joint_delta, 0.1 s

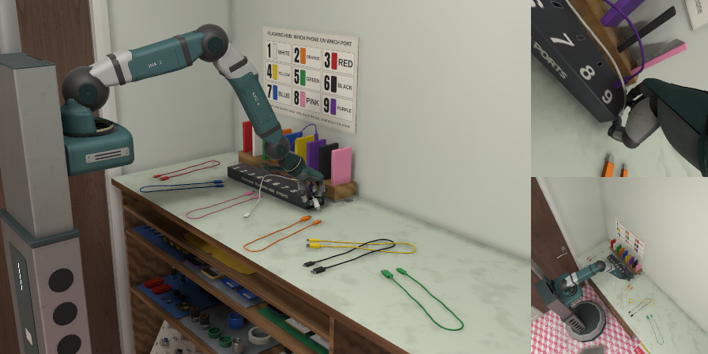R joints 15 67 87 -16 -21, 680 -169 18, 5 -24 -97, 100 2 5, 4, tips 18 33 106, 19 60 108, 6 45 63. Torso joints 741. Base. Camera -550 -1573 732, 56 76 -32, 80 -60 -1

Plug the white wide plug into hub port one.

R501497504499499496t501507497i501493497m500500500
